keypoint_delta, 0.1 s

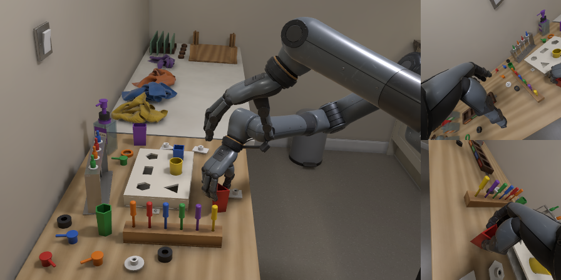R 63 699 988, 0 100 0, -73 0 -69, 26, tips 17 20 124, 25 66 125, 6 60 125, -13 40 63. L 82 370 742, -1 100 0, 100 1 -8, 96, tips 17 13 122, 29 -106 123, 6 -107 125, -18 -107 121. Base. Camera 764, 3 47 88, 100 -6 0

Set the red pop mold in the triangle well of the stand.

R500494500489500489510500510t500512498i500495499m500493497r500500498 L500500500
